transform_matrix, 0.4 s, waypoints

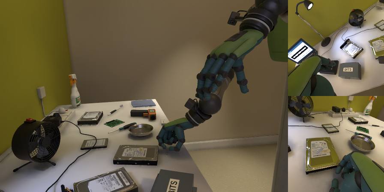R 641 15 14, 38 23 -89, 53 -85 1, 5, tips 17 33 106, 18 61 108, 6 43 74, -10 40 66, -22 39 60. L 586 227 268, 0 0 -100, -100 0 0, 96, tips 15 12 123, 21 -106 124, 4 -106 125, -13 -107 122, -28 -104 102. Camera 878 607 373, -25 -94 -24, -96 27 -4
right matrix: 0.754 0.534 0.384 0.641 0.481 -0.845 0.232 0.015 0.448 0.009 -0.894 0.014; gripper: 0.005; thumb: 0.017 0.033 0.106; index: 0.018 0.061 0.108; middle: 0.006 0.043 0.074; ring: -0.010 0.040 0.066; little: -0.022 0.039 0.060
left matrix: 0.000 -1.000 0.000 0.586 -1.000 0.000 0.000 0.227 0.000 0.000 -1.000 0.268; gripper: 0.096; thumb: 0.015 0.012 0.123; index: 0.021 -0.106 0.124; middle: 0.004 -0.106 0.125; ring: -0.013 -0.107 0.122; little: -0.028 -0.104 0.102

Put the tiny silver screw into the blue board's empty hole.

right matrix: 0.753 0.535 0.383 0.644 0.481 -0.845 0.233 0.015 0.448 0.008 -0.894 -0.004; thumb: 0.018 0.032 0.106; middle: 0.006 0.043 0.075; little: -0.021 0.039 0.060
